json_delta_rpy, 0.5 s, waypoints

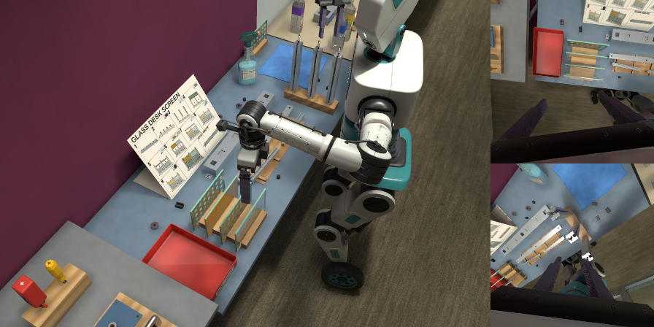R 250 -305 1114, -3 23 -97, -87 -49 -8, 54. L 373 473 1107, 0 0 -100, 0 -100 0, 128. Base. Camera 192 1218 2108, 16 -62 -77, -97 -25 -1

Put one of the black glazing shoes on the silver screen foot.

{"right": {"position": {"x": -24.3, "y": -84.5, "z": -19.8}, "rotation": {"roll": 1.9, "pitch": 2.7, "yaw": -14.6}}, "left": {"position": {"x": 0.7, "y": 0.9, "z": -0.7}}}
